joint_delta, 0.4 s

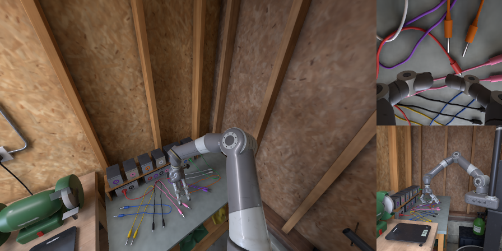R joints 18 50 47 101 -57 59 -172, 577 170 58, -6 4 -100, -92 -40 4, 17, tips 0 -21 158, 30 124 157, 0 19 160, -30 125 157. Torso joints 752. Base. Camera 30 147 847, 86 -9 -49, -11 -99 0

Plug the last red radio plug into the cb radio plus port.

R569501557559440489501501t500500500i500500500m500500500r500500501 T499 B500500500
